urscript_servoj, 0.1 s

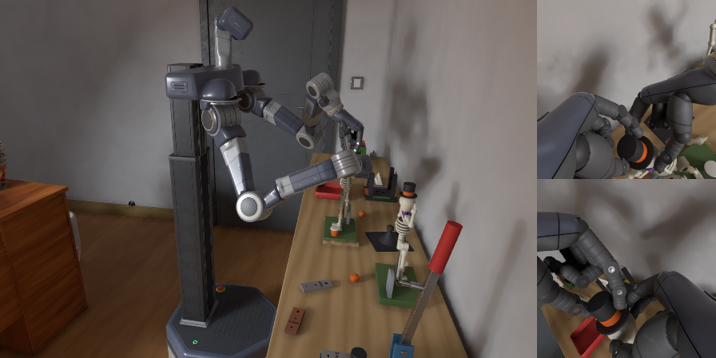R joints 38 40 -31 83 90 -89 14, 496 -113 264, -39 83 -41, 91 42 0, 30, tips 14 24 124, 23 69 125, 6 67 125, -10 43 56, -22 42 51. L joints -19 70 -38 82 14 -113 51, 494 -109 310, 0 -2 -100, -100 8 -1, 5, tips -3 -32 124, 31 -61 126, 7 -45 70, -10 -41 62, -21 -40 56. Torso joints 601. Base. Camera 434 -1328 648, -16 92 -35, 98 18 1
servoj([0.6711, 0.7021, -0.5448, 1.4568, 1.5714, -1.5531, 0.2482]) # right
rq_move(176) # right
set_thumb([0.014, 0.024, 0.124]) # right
set_index([0.023, 0.069, 0.125]) # right
set_middle([0.006, 0.067, 0.125]) # right
set_ring([-0.010, 0.043, 0.056]) # right
set_little([-0.022, 0.042, 0.051]) # right
servoj([-0.3377, 1.2189, -0.6677, 1.4357, 0.2503, -1.9733, 0.8826]) # left
rq_move(241) # left
set_thumb([-0.003, -0.032, 0.124]) # left
set_index([0.031, -0.061, 0.126]) # left
set_middle([0.007, -0.045, 0.070]) # left
set_ring([-0.010, -0.041, 0.062]) # left
set_little([-0.021, -0.040, 0.056]) # left
set_torso([0.601])
set_base([0.000, 0.000, 0.0000])

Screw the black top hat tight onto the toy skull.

servoj([0.6714, 0.7032, -0.5442, 1.4549, 1.5718, -1.5537, 0.2474]) # right
rq_move(215) # right
set_thumb([0.018, 0.058, 0.111]) # right
set_index([0.021, 0.048, 0.118]) # right
set_middle([0.005, 0.052, 0.118]) # right
servoj([-0.3377, 1.2185, -0.6676, 1.4361, 0.2508, -1.9719, 0.8820]) # left
rq_move(216) # left
set_thumb([0.004, -0.025, 0.124]) # left
set_index([0.025, -0.068, 0.126]) # left
set_middle([0.007, -0.045, 0.069]) # left
set_base([0.000, 0.000, -0.0001])
